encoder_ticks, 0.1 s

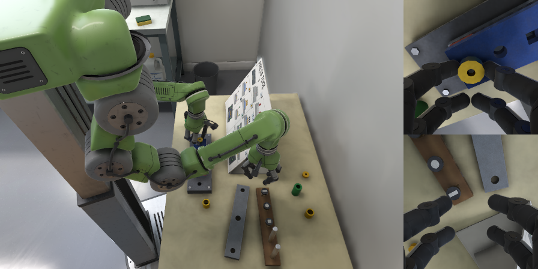R joints 4 -28 58 83 120 148 -17, 408 -220 151, 0 0 -100, -69 73 0, 35, tips 18 -26 146, 18 25 146, -18 25 146, -18 -26 147. L joints -36 -49 60 86 135 125 -147, 272 66 77, -4 5 -100, -75 -66 0, 20, tips 18 18 146, 18 -18 146, -18 -8 143, -18 9 144. Torso joints 830. Base. Camera 113 -603 927, 17 62 -77, 94 -32 -5
2092,1725,2703,2995,3412,3731,1849,35,18,-26,146,18,25,146,-18,25,146,-18,-26,147,1643,1494,2729,3023,3582,3476,372,20,18,18,146,18,-18,146,-18,-8,143,-18,9,144,830,0,0,2048

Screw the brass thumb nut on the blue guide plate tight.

2093,1725,2703,2995,3412,3731,1849,34,18,-26,146,18,25,146,-18,25,146,-18,-25,146,1641,1476,2758,3001,3584,3449,161,5,19,10,143,19,-3,141,-18,-6,142,-18,5,142,830,0,0,2048
